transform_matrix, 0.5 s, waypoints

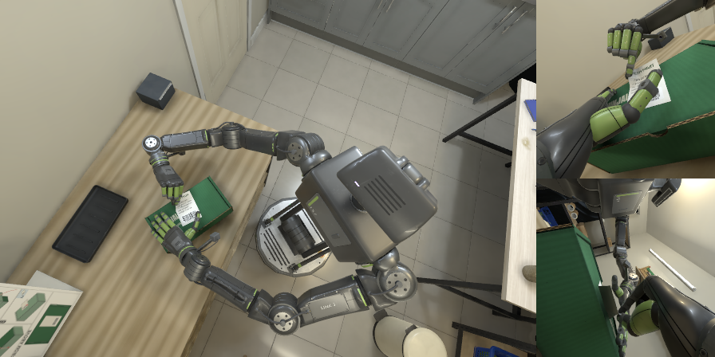R 481 -332 978, 42 72 -55, -42 69 59, 0, tips 15 37 124, 18 46 123, 6 45 63, -10 43 56, -22 42 51. L 521 -242 902, 1 -29 -96, -33 90 -28, 81, tips 113 -53 46, 27 -143 97, 5 -155 100, -17 -146 97, -40 -123 85. Base. Camera 362 -26 1885, -23 -23 -94, -86 51 9
right matrix: -0.805 -0.417 0.423 0.481 0.019 0.694 0.720 -0.332 -0.594 0.587 -0.551 0.978; gripper: 0.000; thumb: 0.015 0.037 0.124; index: 0.018 0.046 0.123; middle: 0.006 0.045 0.063; ring: -0.010 0.043 0.056; little: -0.022 0.042 0.051
left matrix: -0.944 -0.330 0.013 0.521 -0.320 0.902 -0.289 -0.242 0.084 -0.277 -0.957 0.902; gripper: 0.081; thumb: 0.113 -0.053 0.046; index: 0.027 -0.143 0.097; middle: 0.005 -0.155 0.100; ring: -0.017 -0.146 0.097; little: -0.040 -0.123 0.085
base: 0.000 0.000 0.000

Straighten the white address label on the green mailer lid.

right matrix: -0.803 -0.415 0.428 0.481 0.022 0.697 0.717 -0.332 -0.596 0.585 -0.550 0.984; gripper: 0.001; thumb: 0.022 0.068 0.108; index: 0.022 0.027 0.111
left matrix: -0.942 -0.333 -0.025 0.518 -0.319 0.919 -0.234 -0.238 0.101 -0.213 -0.972 0.886; gripper: 0.066; thumb: 0.113 -0.053 0.048; middle: 0.004 -0.146 0.110; ring: -0.018 -0.138 0.105; little: -0.040 -0.122 0.085
base: 0.000 0.000 -0.001
